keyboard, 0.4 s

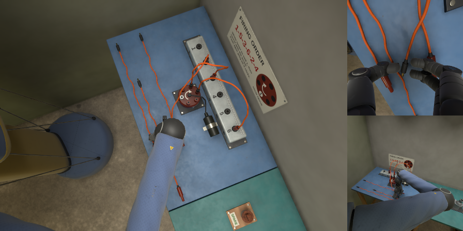R -34 1104 84, -1 100 -1, 100 1 -1, 22, tips 0 -23 158, 15 21 160, -15 22 160. Base. Camera 1121, 0 98 18, 100 0 0

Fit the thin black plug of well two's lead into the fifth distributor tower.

> f12 B 0 0 0.1
